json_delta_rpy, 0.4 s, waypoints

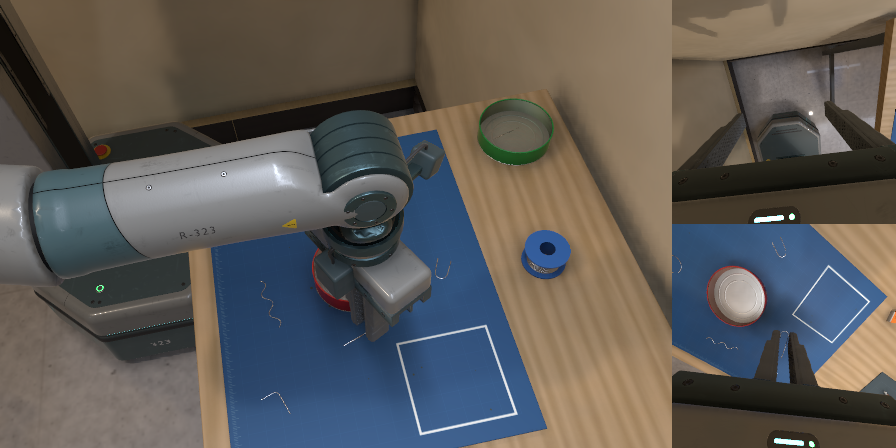R 435 -700 79, 1 0 -100, 45 -89 1, 14. L 638 -45 210, 0 0 -100, 0 -100 0, 128. Camera 385 -1010 734, 5 56 -83, 98 -19 -7

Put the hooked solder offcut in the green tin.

{"right": {"position": {"x": 127.2, "y": 124.7, "z": 5.3}, "rotation": {"roll": 1.1, "pitch": -3.2, "yaw": 0.3}}, "left": {"position": {"x": 0.4, "y": 0.0, "z": -0.3}, "rotation": {"roll": -0.1, "pitch": 0.0, "yaw": 0.0}}}
